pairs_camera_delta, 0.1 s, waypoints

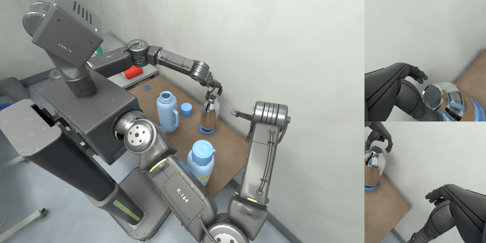R 255 32 579, 0 62 78, 61 -62 49, 81, tips 13 -10 103, 18 89 104, 3 90 105, -11 90 102, -24 88 86. L 162 -135 857, 0 62 78, -85 42 -33, 69, tips 12 2 105, 20 -79 105, 6 -80 106, -8 -34 55, -18 -33 50. Base. Camera 872, 0 -62 -78

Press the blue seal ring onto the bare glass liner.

R: position x=+0 y=+0 z=+0 rotation rx=+0.0 ry=+0.1 rz=-0.1 | L: position x=-20 y=-28 z=-3 grip=-5 thumb thumb_x=+0 thumb_y=-2 thumb_z=+0 index index_x=-1 index_y=+1 index_z=+0 middle middle_x=-1 middle_y=+1 middle_z=-1 ring ring_x=+0 ring_y=+0 ring_z=-1 little little_x=+0 little_y=+0 little_z=+0 | base forward=+0 left=-1 turn_left=+0.0
